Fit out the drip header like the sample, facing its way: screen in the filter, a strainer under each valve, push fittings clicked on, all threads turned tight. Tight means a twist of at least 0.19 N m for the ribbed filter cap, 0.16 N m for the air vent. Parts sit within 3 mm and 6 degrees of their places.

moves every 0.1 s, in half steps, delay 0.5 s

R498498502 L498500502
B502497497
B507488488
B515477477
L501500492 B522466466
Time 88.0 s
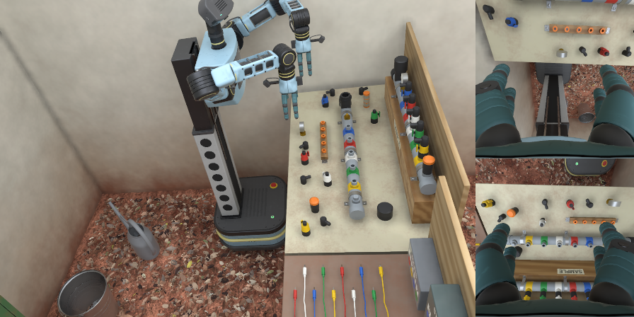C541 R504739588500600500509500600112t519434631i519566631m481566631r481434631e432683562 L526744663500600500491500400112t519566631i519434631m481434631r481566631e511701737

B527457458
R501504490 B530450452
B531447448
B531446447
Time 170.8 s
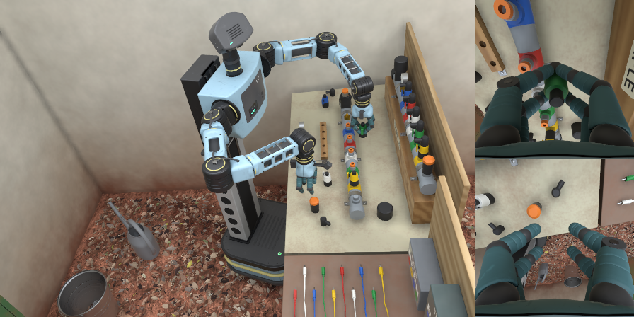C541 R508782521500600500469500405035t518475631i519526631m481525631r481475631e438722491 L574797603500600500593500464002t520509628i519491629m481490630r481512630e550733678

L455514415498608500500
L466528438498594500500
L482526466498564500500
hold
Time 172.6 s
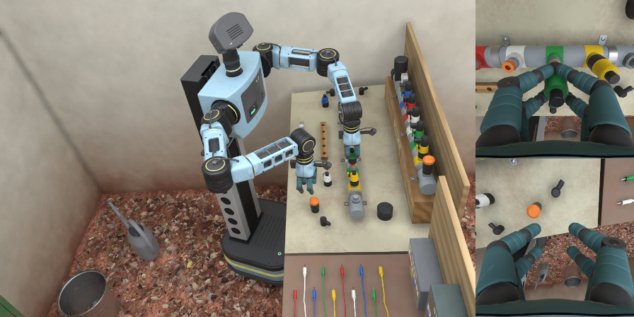C541 R508782521500600500469500405035t518475631i519526631m481525631r481475631e438722491 L557797568499600500487500401002t520509628i519491629m481490630r481512630e547733644

L502512504497468506500
L502518504
L500522504500488502500
L500526504
L498526502500498500500
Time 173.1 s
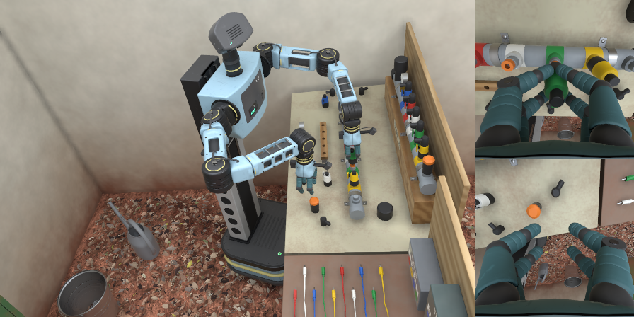C541 R508782521500600500469500405035t518475631i519526631m481525631r481475631e438722491 L557797568499600499493499400002t520509628i519491629m481490630r481512630e547733644

L498528502
L498526502
L500520504
hold
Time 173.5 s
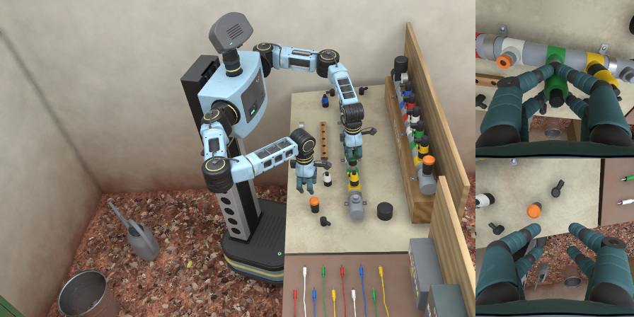C541 R508782521500600500469500405035t518475631i519526631m481525631r481475631e438722491 L557800568497600498505498400002t520509628i519491629m481490630r481512630e547735645

L500508504
hold
hold
hold
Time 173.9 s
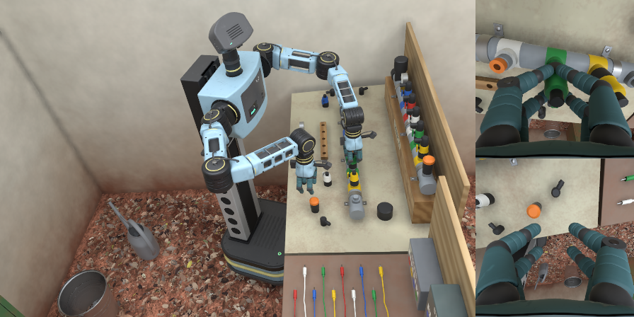C541 R508782521500600500469500405035t518475631i519526631m481525631r481475631e438722491 L557804568497600498505498400002t520509628i519491629m481490630r481512630e547737644

L500512504
L500522502
L500530502
L500534502
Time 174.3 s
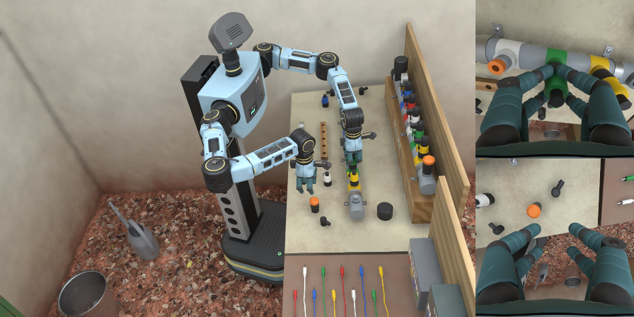C541 R508782521500600500469500405035t518475631i519526631m481525631r481475631e438722491 L557805568497600498505498400001t520509628i519491629m481490630r481512630e546738644

L500534504
L500524502
L500512502
L500502502
L500496502
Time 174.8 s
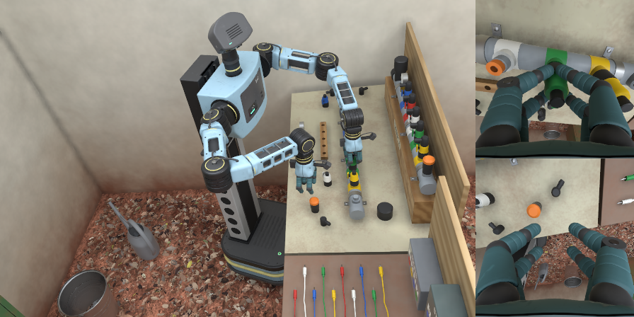C541 R508782521500600500469500405035t518475631i519526631m481525631r481475631e438722491 L557806568497600498506498400001t520509628i519491629m481490630r481512630e546738644

L500492502
L500492502
hold
L500492502
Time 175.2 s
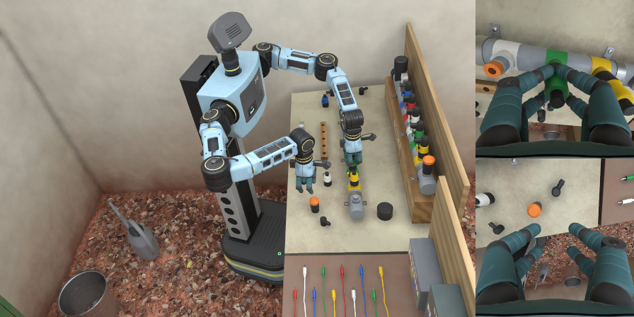C541 R508782521500600500469500405035t518475631i519526631m481525631r481475631e438722491 L557807568497600498505498400001t520509628i519491629m481491629r481512630e546739644

hold
hold
L500494502t499489495i500523487m500523487r500475486
L500496502t499500499i500508495m500509495r500489494
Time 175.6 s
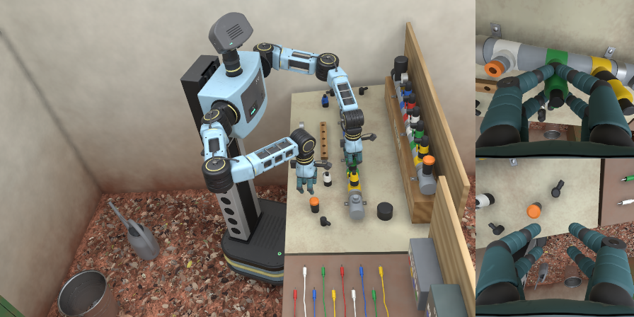C541 R508782521500600500469500405035t518475631i519526631m481525631r481475631e438722491 L557807568497600498505499400001t520508628i519491629m481490630r481512630e546739644

Lt499512503i500491501m500491501r500506500
Lt499516503i500484502m500485501r500513501
Lt499517503i500483502m500484501r500514501
L500496504t499509501m500489501
L500480504t500502500i500495500m500496500r500504500
L500456504i500499500
L498422504i500501500m500501500r500499500
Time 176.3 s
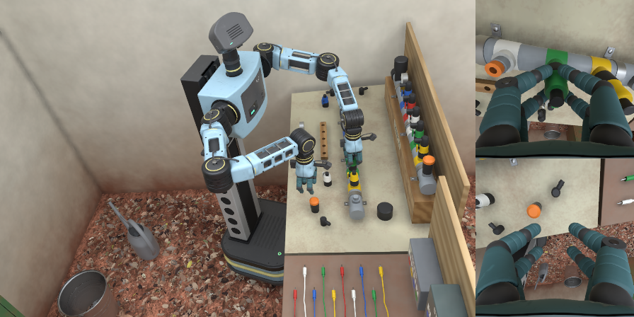C541 R508782521500600500469500405035t518475631i519526631m481525631r481475631e438722491 L557807568497600498505498400010t519514629i519488629m481487630r481515630e546739644

L499398512
L511400547500496500500
L525420589500494500500
L535450626502494500500
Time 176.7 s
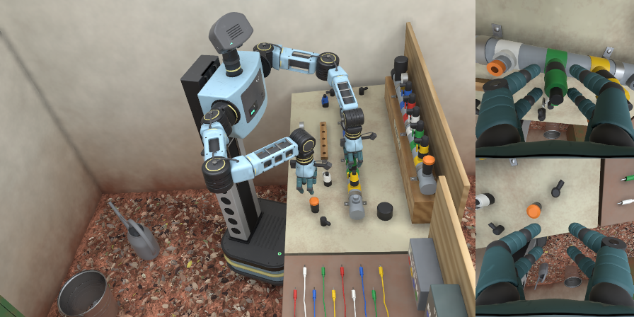C541 R508782521500600500469500405035t518475631i519526631m481525631r481475631e438722491 L557805568497600498505498400036t519526631i519474631m481474631r481526631e546738644

L541474647502494500500
L543492658502494500500
L543502660502494500500
L543510660502494500500
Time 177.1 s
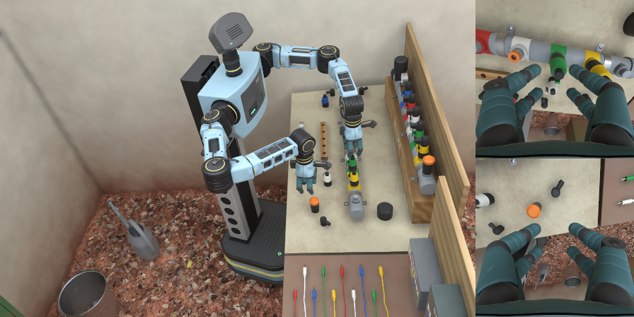C541 R508782521500600500469500405035t518475631i519526631m481525631r481475631e438722491 L558791571497600498506498400035t519526631i519475631m481475631r481525631e548732647

L543514660502494500500e472494634
L543518660502494500500
L543520660502494500500
L541522659
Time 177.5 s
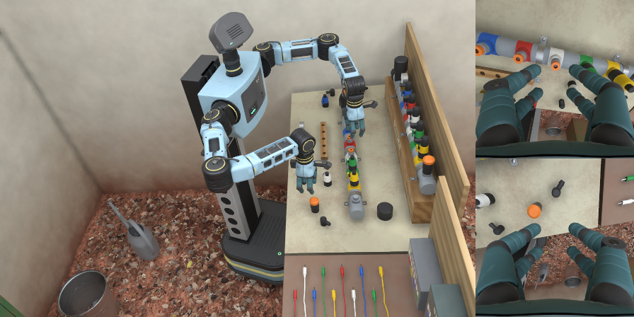C541 R508782521500600500469500405035t518475631i519526631m481525631r481475631e438722491 L565786594498600498510498401034t519526631i519475631m481475631r481525631e551729667

L541524657502496500500
L541526657502494498500
L542526655
L542528655502494498500
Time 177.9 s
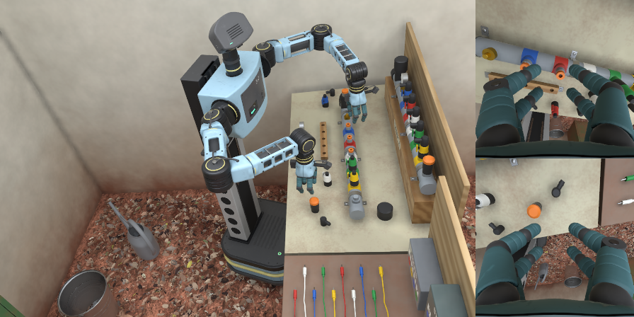C541 R508782521500600500469500405035t518475631i519526631m481525631r481475631e438722491 L572788619498600498513498401034t519526631i519475631m481475631r481525631e548729690

L542528653
L542530653502494498500
L542532653502494498500
L542536653502494498500
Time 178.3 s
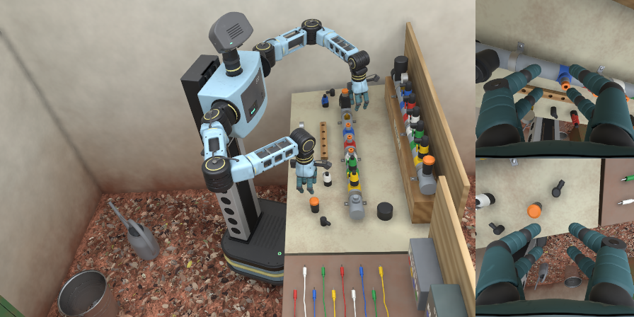C541 R508782521500600500469500405035t518475631i519526631m481525631r481475631e438722491 L579792644499600498516498401034t519526631i519475631m481475631r481525631e539729707

L542538651502494498500
L540542651502494498500
L540544649502494498500
L541550647502494498500
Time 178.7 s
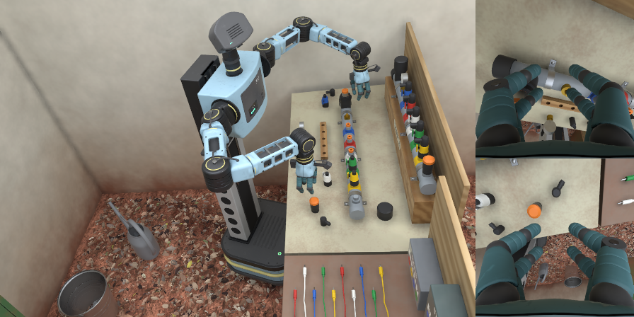C541 R508782521500600500469500405035t518475631i519526631m481525631r481475631e438722491 L586797668499600498519498402034t519526631i519475631m481475631r481525631e530729717

L539558641502494498500
L533566620502494496500
L526568595e533520469
L516550560e527518475
